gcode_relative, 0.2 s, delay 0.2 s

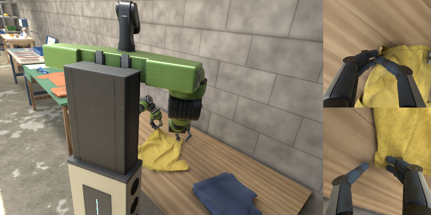R 706 -101 23, 3 1 -100, -21 98 0, 39, tips 0 -28 146, 12 27 147, -12 27 147. L 687 112 79, 23 1 -97, 4 -100 0, 0, tips 0 5 141, 12 -6 144, -12 -6 145. Base. Camera -633 -384 850, 87 31 -39, 36 -93 7

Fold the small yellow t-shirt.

T1 G91 G1 X0.5 Y0.5 Z-2.2 A0.0 B0.0 C0.0 S38.5
